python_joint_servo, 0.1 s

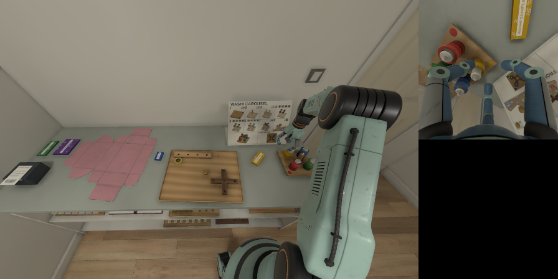R joints 31 45 78 2 52 -39, 509 -315 146, 0 -1 -100, 99 11 0, 55, tips 0 -35 146, 30 18 146, -31 18 146. Torso joints 315. Base. Head -8 48. Camera 47 200 766, 67 -9 -74, -13 -99 0
arm.servo_j([0.547, 0.793, 1.365, 0.044, 0.911, -0.680])
arm.gripper.move(0.055)
arm.move_thumb(0.000, -0.035, 0.146)
arm.move_index(0.030, 0.018, 0.146)
arm.move_middle(-0.031, 0.018, 0.146)
torso.move(0.315)
base.move(0.000, 0.000, 0.000)
head.move(-0.132, 0.832)

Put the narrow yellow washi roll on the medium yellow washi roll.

arm.servo_j([0.466, 0.747, 1.472, 0.049, 0.850, -0.587])
arm.move_thumb(0.000, -0.035, 0.147)
